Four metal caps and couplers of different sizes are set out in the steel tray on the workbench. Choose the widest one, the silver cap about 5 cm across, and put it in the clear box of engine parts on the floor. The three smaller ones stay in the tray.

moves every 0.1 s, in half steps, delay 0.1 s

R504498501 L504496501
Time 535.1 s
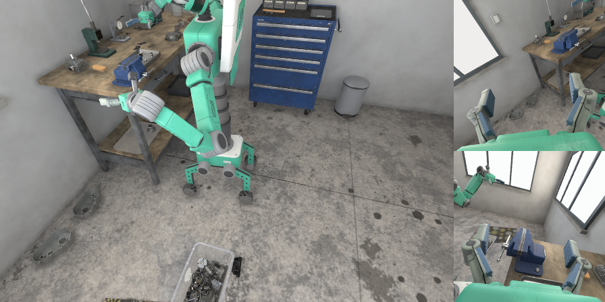C544 R374611625475512404403499525116e452564716 L403616447430523568571514569116e484670439

R503502503503504499500
R500510506504512493500
R499520510508520490500
R497528514513526487500 L501496503
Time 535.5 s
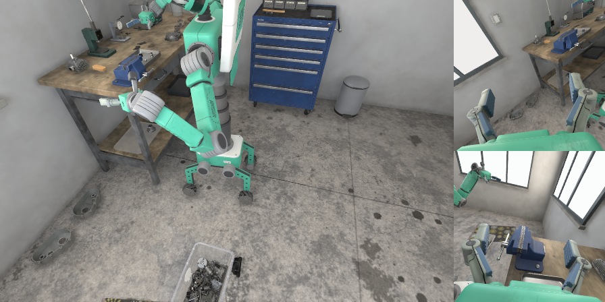C544 R374613626469516406405502531116e453563716 L403616447430523568571514569116e484670439

R497530516514528484500
R497532516515530482492
R495532515516530484500
R495532515516530484483
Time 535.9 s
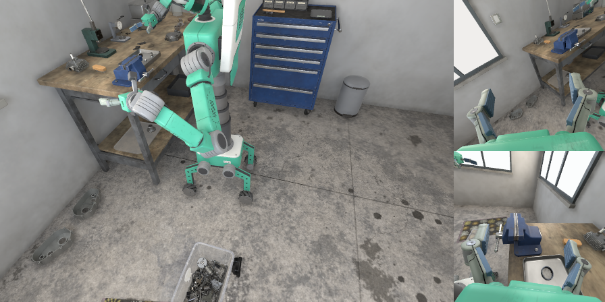C544 R372620629453530417415509551116e457561717 L403616447430523568572514569116e484670439

R495532513514530484500
R499530510513526486500
R499530515513524486490
R495530521514528484500
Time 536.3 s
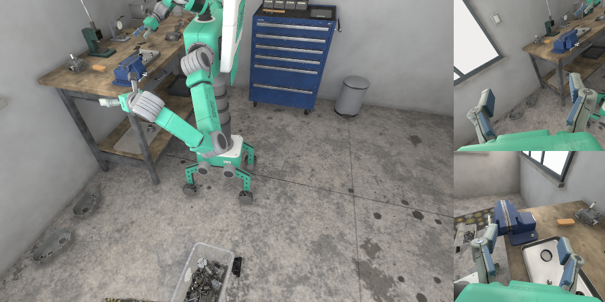C544 R371627631442544432428511569095e457572725 L403616447430523568572514569116e484670439

R492530516514532484490
R492530512513532486500
R494532513516530484491
R494532513516530484500
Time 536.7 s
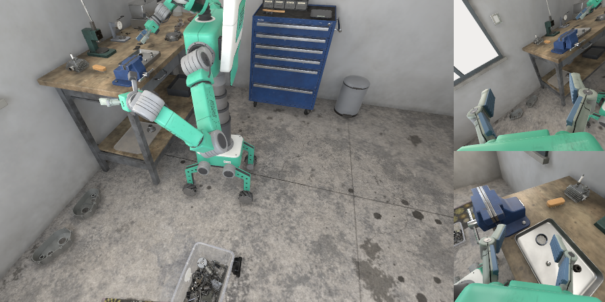C544 R369635634434558452447511584075e453582728 L403616447430523568571514569116e484670439

R492532510514530484493
R490534511514530484500
R490530511514530484500
R491526508513526486500
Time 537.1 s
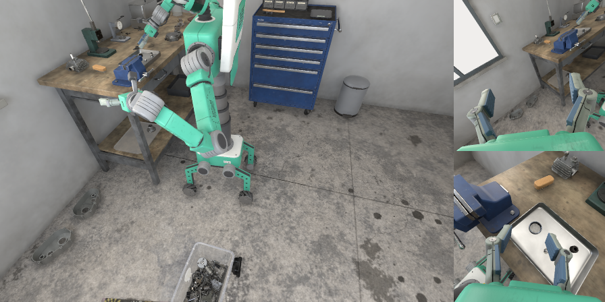C544 R367643636434570474469506595062e444578721 L403616447430523568571514569116e484670439

R492520506513522487500
R492516504510518491500
R495510503506512494500
R499504504503508497500
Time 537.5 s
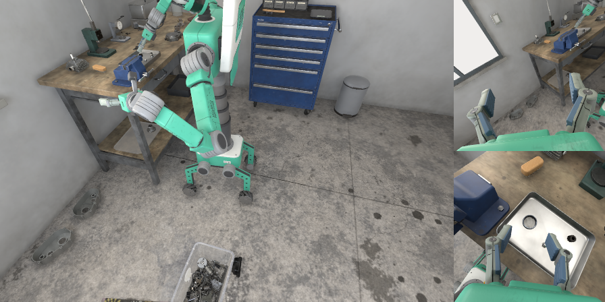C544 R364647637438578490485501599062e437574712 L403616447430523568571514569116e484670439

R499500502
R501498503
hold
hold
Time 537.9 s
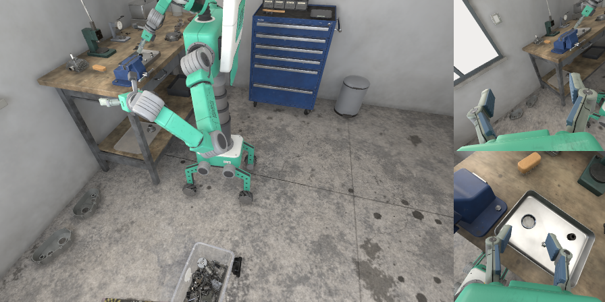C544 R364648637438578492487500599062e435573711 L403616447430523568571514569116e484670439

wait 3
R503494503
hold
R504496501
hold
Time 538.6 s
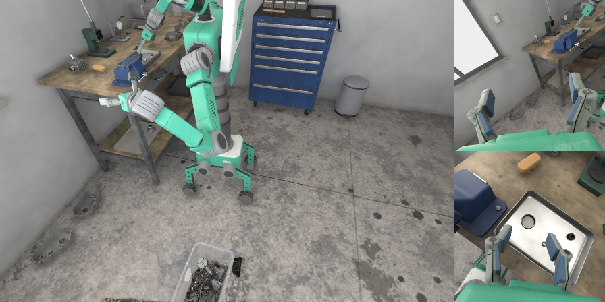C544 R364648637438578492487500599062e436573711 L403616447430523568571514569116e484670439

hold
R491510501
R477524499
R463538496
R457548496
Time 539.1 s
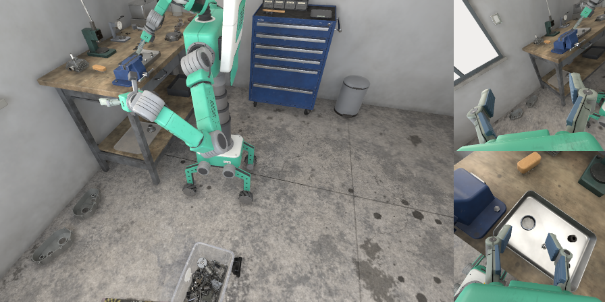C544 R361650637438578492487500599062e433575710 L403616447430523568571514569116e484670439

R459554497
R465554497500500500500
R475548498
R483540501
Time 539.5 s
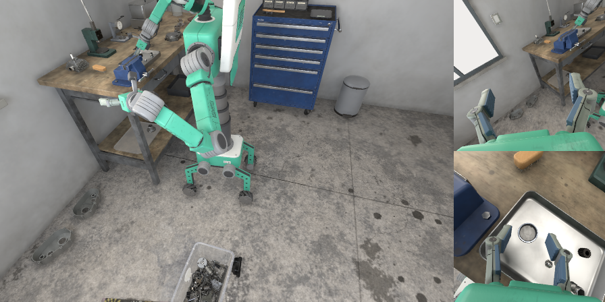C544 R352662636439579492487500599062e425582705 L403616447430523568571514569116e484670439

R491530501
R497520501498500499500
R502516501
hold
